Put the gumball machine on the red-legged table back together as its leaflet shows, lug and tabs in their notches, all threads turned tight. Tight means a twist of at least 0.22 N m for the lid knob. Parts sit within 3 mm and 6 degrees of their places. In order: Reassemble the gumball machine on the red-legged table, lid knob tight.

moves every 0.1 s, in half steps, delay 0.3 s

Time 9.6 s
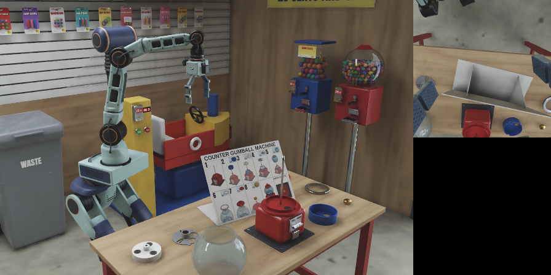C519 R492601694500600500552500585138e407552700

hold
B500499500
B499497500
B498494500
B497491501
B497487501
B496484501
B495481501
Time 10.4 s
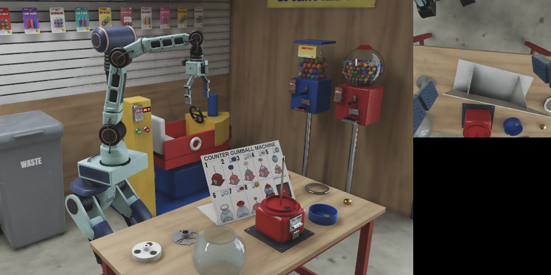C519 R491601693500600500552500585138e405552699

B494479501
B493477501
B492474502
B492471502
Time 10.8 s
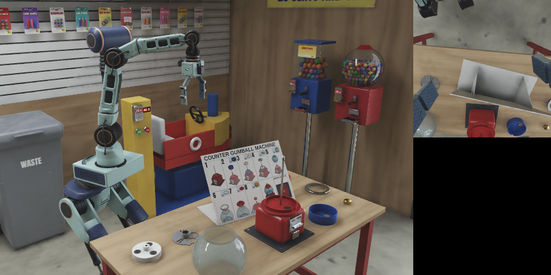C519 R485601688500600500552500586138e399552693

B492469502
B491467502
B490465502
B490464502
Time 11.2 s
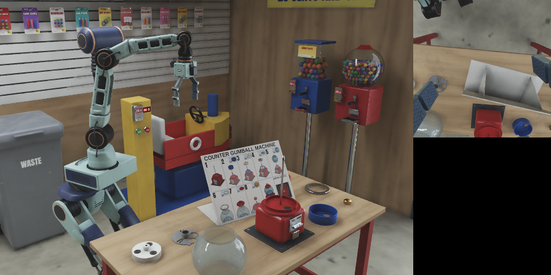C519 R476601680500600500551500586138e390552685

B490464502
B490463502
B489461502
B489460502
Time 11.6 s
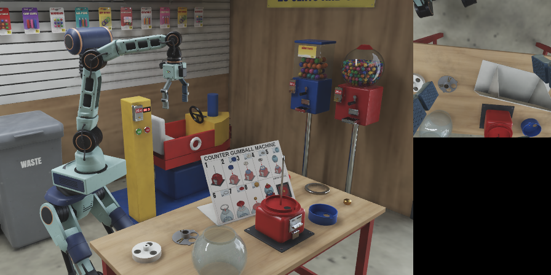C519 R465601670500600500551500586138e379552674

B489461502
B489460502
B489460502
B489461502
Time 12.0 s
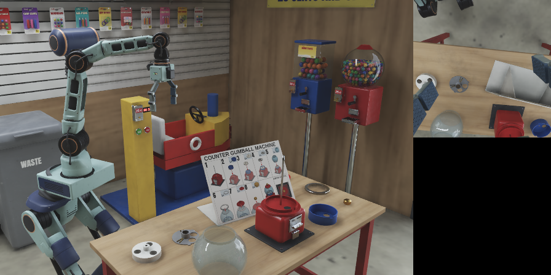C519 R453601658500600500550500586138e366552661

B489462503
B490463503
B490464502
B490465502
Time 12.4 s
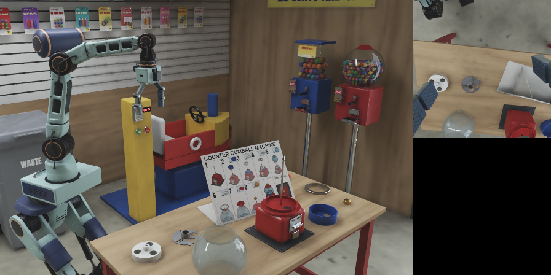C519 R440601647500600500550500587138e354552649

B491468502
B492469502
B492470501
B492473501
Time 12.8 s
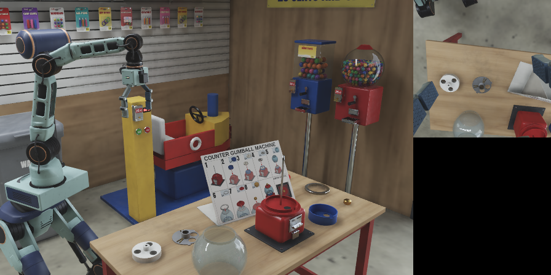C519 R429601636500600500549500587138e343552638

B493476501
B494479501
B495481501
B496484501
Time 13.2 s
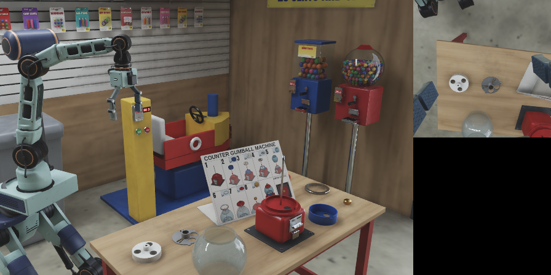C519 R420601627500600500549500587138e334552630

B496487501
B497490501
B498493501
B499496500
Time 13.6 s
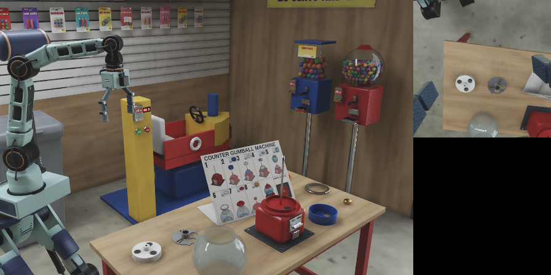C519 R414601622500600500549500587138e329552624

B500498497
B502496489
B505492478
B507487465
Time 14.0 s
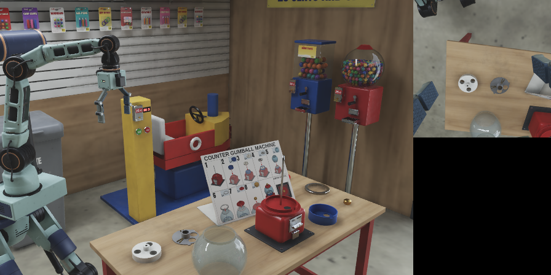C519 R412601620500600500548500587138e327552623

B509483453
B510480443
B511477434
B512475429
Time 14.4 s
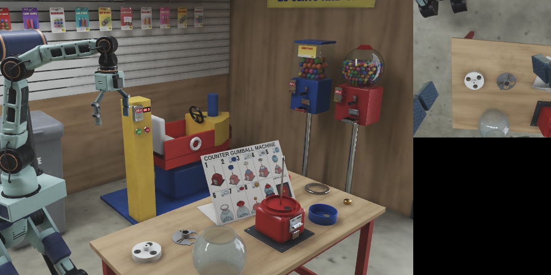C519 R412601607500600500555501583138e327552615

B513473426
B513473424
B513473425
B512475428
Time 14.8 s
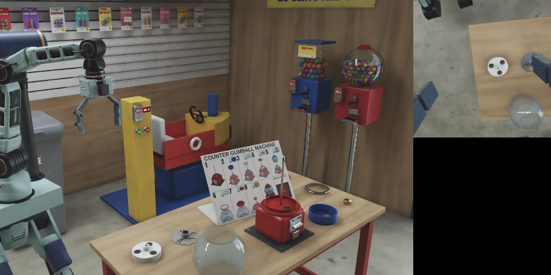C519 R405601575500600500571500571138e323552599

B511477433
B510479440
B509482451
B507487462
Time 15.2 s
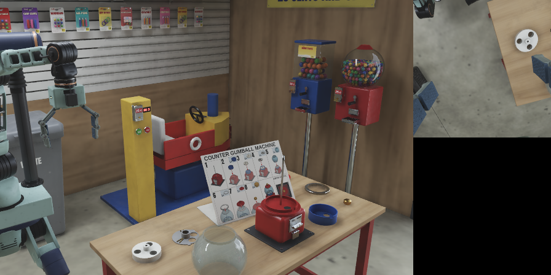C519 R389601541500600500585500553138e315552583

B505491473
B503496487
B502498498
B505499503
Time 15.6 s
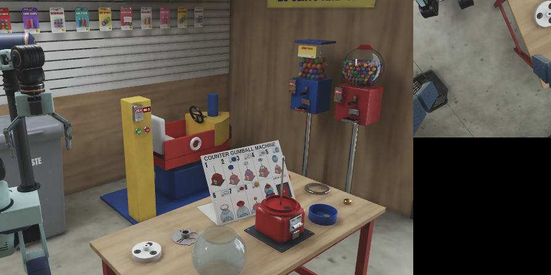C519 R376601522500600500591500541138e309552575

B510498506
B516496508
B522494511
B527493514
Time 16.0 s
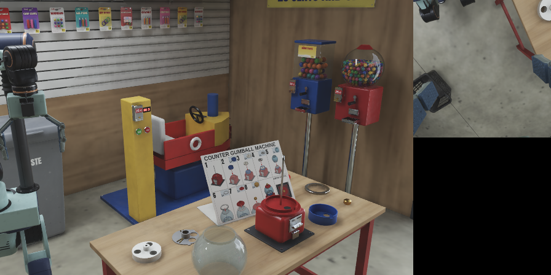C519 R375601520500600500592500540138e309552573

B532492517
B536491519
B540490521
B544489523
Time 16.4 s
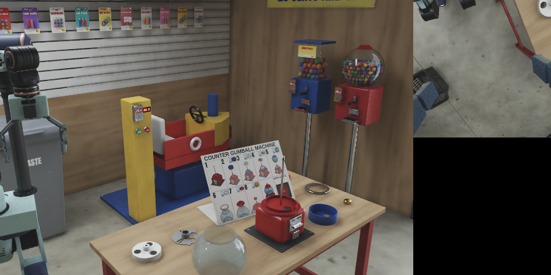C519 R379601514500600500590500543138e311552566

B548488525
B552488527
B556487530
B560486531
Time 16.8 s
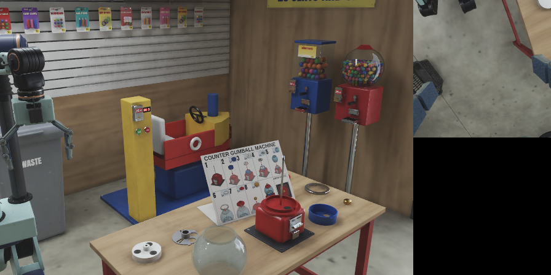C519 R388601500500600500587500549138e318552545

B563485533
B565485534
B567485536
B569484536
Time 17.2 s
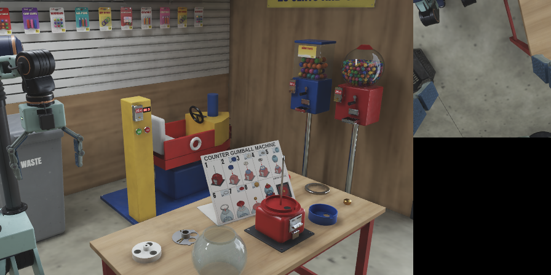C519 R399601487500600500583500556138e325552527

B572484537
B573484538
B573484538
B573483539
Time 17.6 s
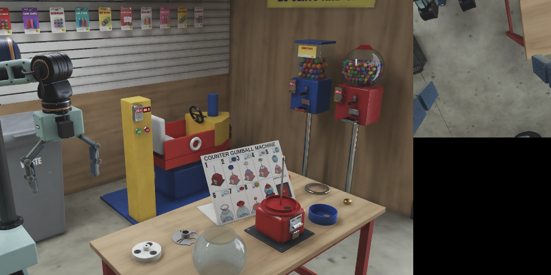C519 R416601470500600500577500564138e337552502

B573483539
B573483538
B572484537
B569485537
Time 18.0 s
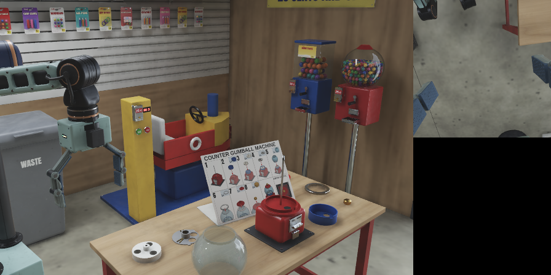C519 R439601451500600500568500574138e359552470

B569484537
B567484535
B564485533
B562486533
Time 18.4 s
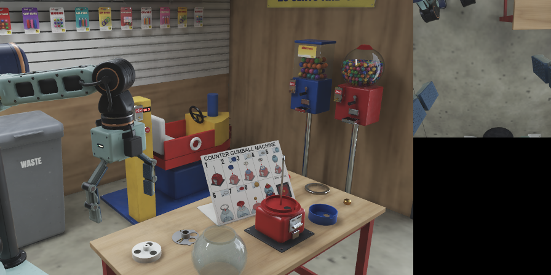C519 R461601437500600500559500581138e379552448

B558487531
B555487529
B551488527
B546489524
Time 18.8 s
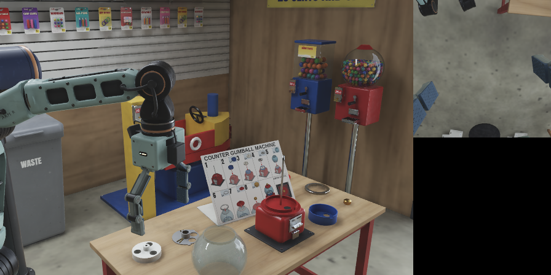C519 R481601427500600500550500586138e399552430

B542490522
B539490521
B534491518
B530492516
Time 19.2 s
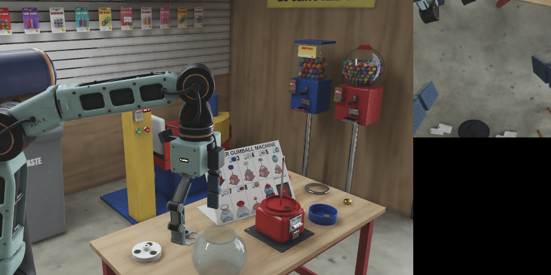C519 R498601421500600500543500590138e415552417

B524494512
B519496510
B514497507
B508498504
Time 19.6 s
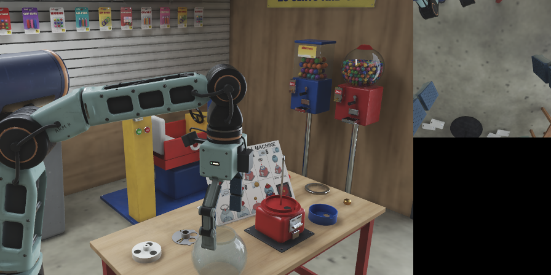C519 R510601417500600500538500592138e426552410

B503498502
B504498506
B509495516
B516491528
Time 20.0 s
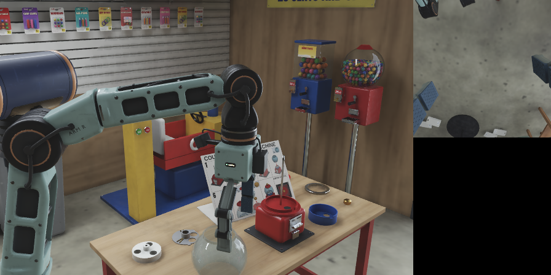C519 R514601416500600500537500593138e429552408

B522488539
B529485549
B534483558
B538480566
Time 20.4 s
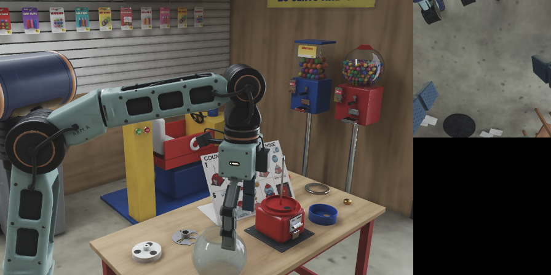C519 R516601418500600500531500595138e433552404

B541479570
B544478576
B545479577
B545479578
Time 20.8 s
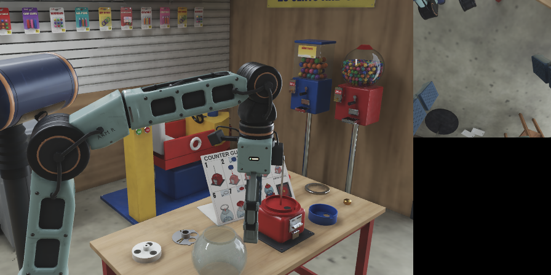C519 R525601426500600499514501599138e446552397

B544478576
B543479574
B541480571
B537481565
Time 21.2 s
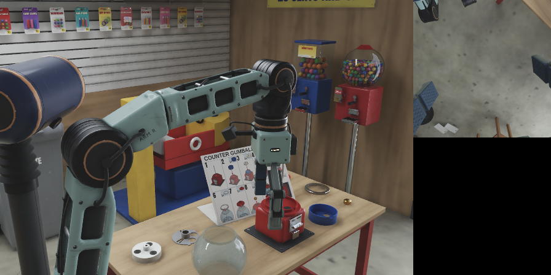C519 R532601436500600499493501600138e459552392

B532483556
B527486547
B521489536
B514492525
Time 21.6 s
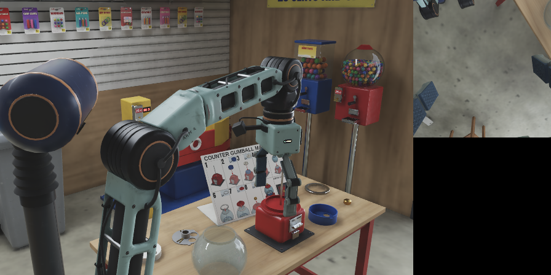C519 R538601449500600499470501595138e479552390

B508496514
B504498506
B506498505
B512496510
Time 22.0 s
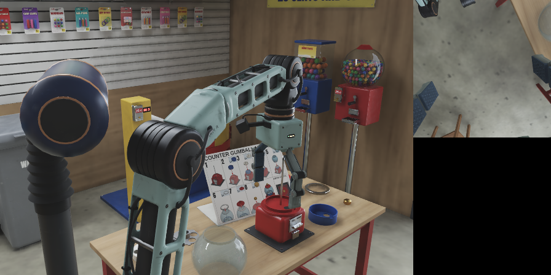C519 R540601456500600499461500592138e485552390

B520494517
B528491523
B535489528
B541487532
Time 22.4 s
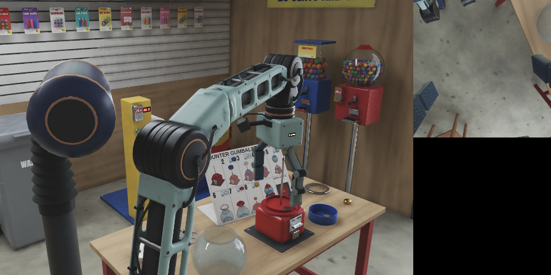C519 R541601458500600500458500591138e490552391

B547486538
B552485542
B556484545
B560483549
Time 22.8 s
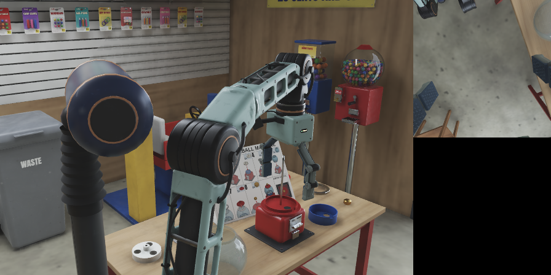C519 R550601466500600500450500587138e506552396

B565482553
B567481554
B569481555
B569481555
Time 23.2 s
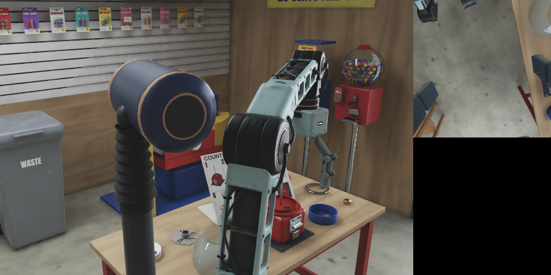C519 R560601479500600500440500580138e523552402

B569481556
B567481555
B568481555
B565482553
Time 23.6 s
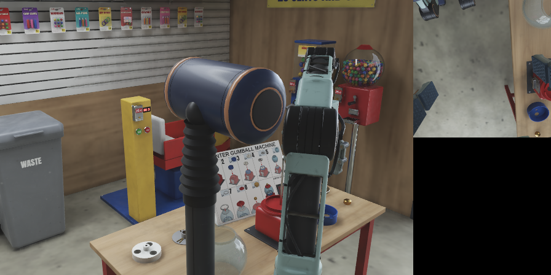C519 R572601498500600500428500569138e548552417

B561483549
B557484546
B554484543
B548486539
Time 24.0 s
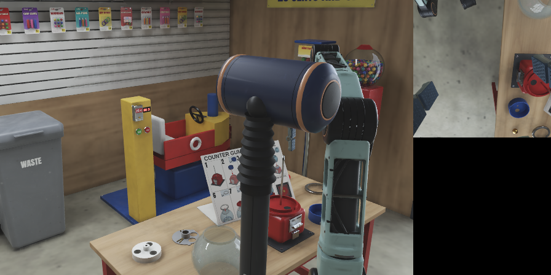C519 R581601521500600500416500555138e574552439

B542487535
B536489530
B530491524
B522493518
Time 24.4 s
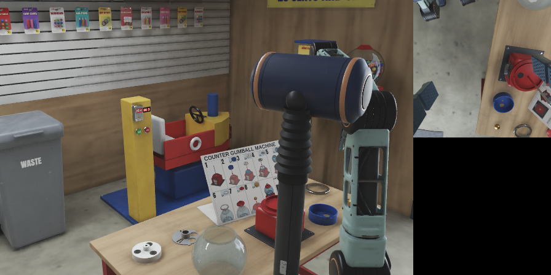C519 R585601536500600500411500545138e585552451

B515495513
B508497507
hold
hold
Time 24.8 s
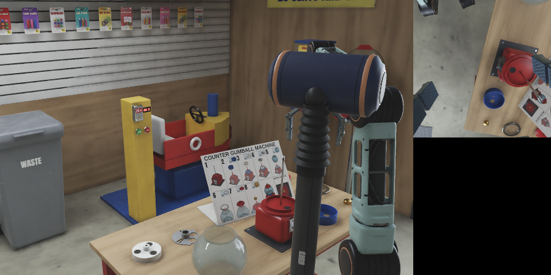C519 R586601547500600500407500538138e594552463

hold
hold
hold
B501499502
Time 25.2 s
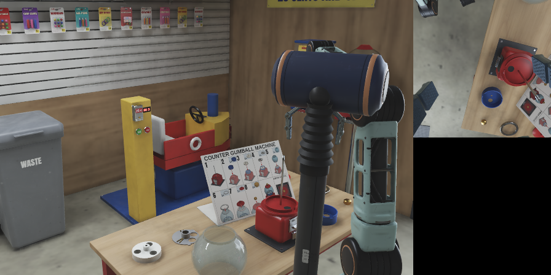C519 R586601548500600500407500537138e594552463

B503497508
B506493518
B510489528
B513486536
B516483544
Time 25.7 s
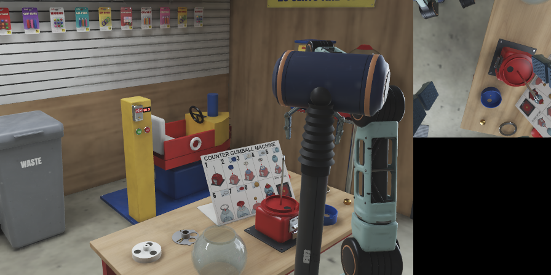C519 R585601548500600500407500536138e594552463

B519480552
B522477560
B524475566
B526474571
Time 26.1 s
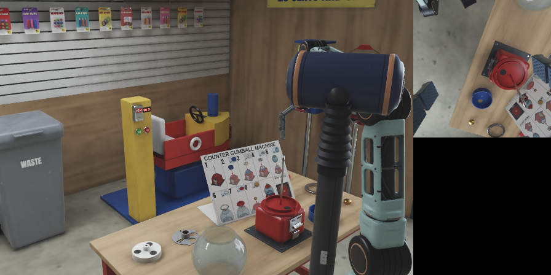C519 R580601550500600500403501522138e601552468

B529472576
B530471578
B530470579
B530470581
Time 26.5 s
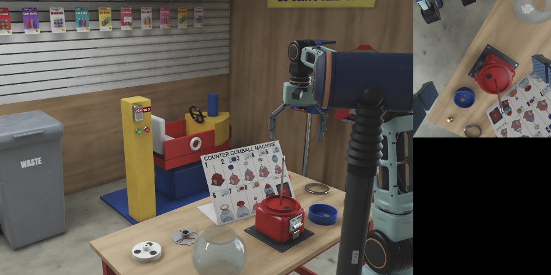C519 R573601552501600500400501504138e607552473

B530470581
B530470581
B529471579
B528473575
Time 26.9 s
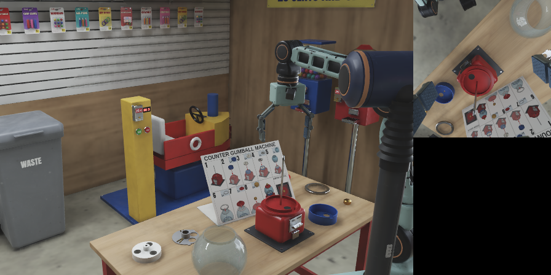C519 R562601552501600500403501477138e617552487

B526474569
B524475566
B521478559
B519481552
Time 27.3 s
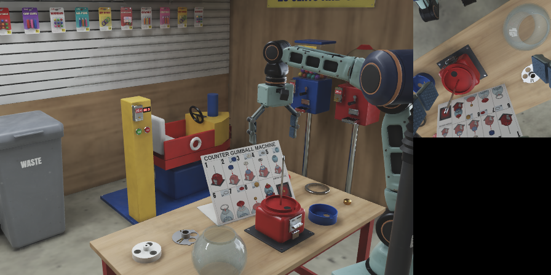C519 R552601550501600500410501456138e621552499

B516483544
B513486535
B509490527
B506493518
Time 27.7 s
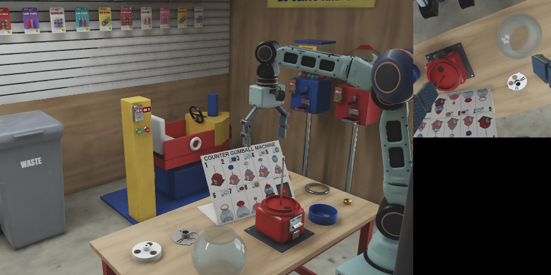C519 R546601547501600500419501442138e622552508

B503497508
hold
hold
hold
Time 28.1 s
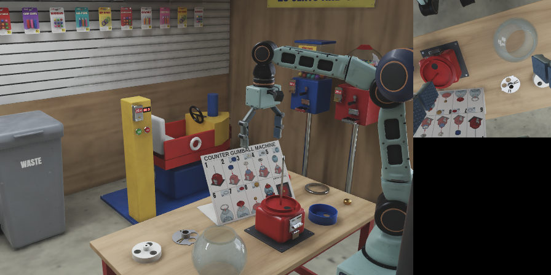C519 R544601546500600500422500437138e622552511

hold
hold
R515512509498500499500
R532526518495500495500
R549540528492500494500
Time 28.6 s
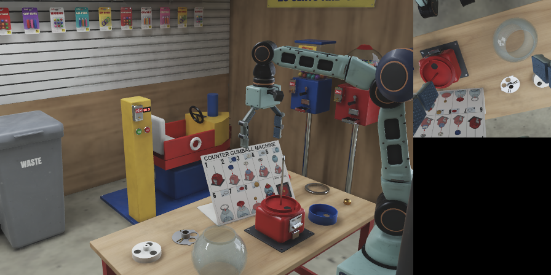C519 R544601546500600500422500437138e622552511

R559550536492500492500
R569556540491498490500
R571562543489498490500
R573564543489500490500
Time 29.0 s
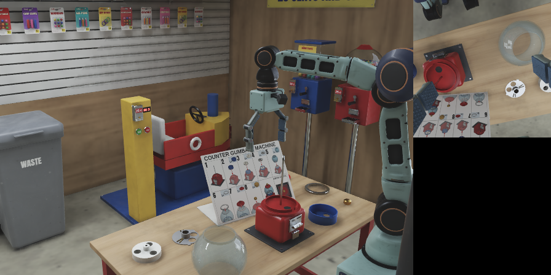C519 R552608550504600496422500437138e626551511

R573560543491500490500
R573560543491498490500
R573562543489498490500
R571562543489500489500
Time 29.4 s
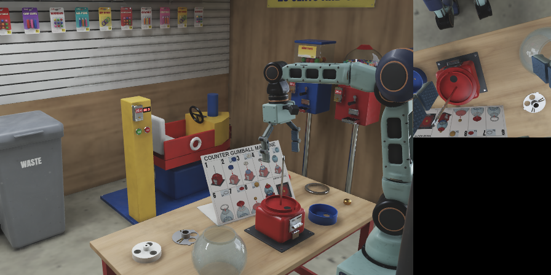C519 R567621559511599488423500436138e628551512

R574564544489500489500
R574562544491500490500
R575560542491498490500
R571560543491498490500
